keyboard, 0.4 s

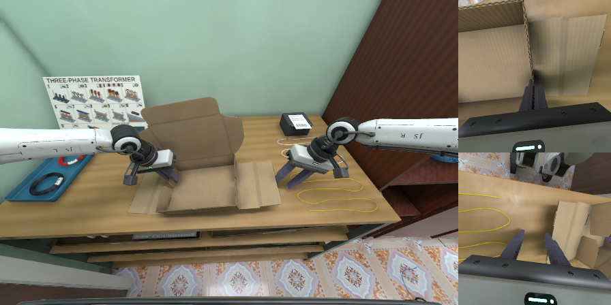R 195 483 298, -34 94 0, -94 -34 3, 55. L -216 511 335, 18 97 18, -98 18 -3, 2. Base. Head 0 47. Camera 529, 0 73 68, 100 0 0

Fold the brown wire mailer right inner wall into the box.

R> a17 r6 s2 k1 e3 j7 L> d1 j6 x2
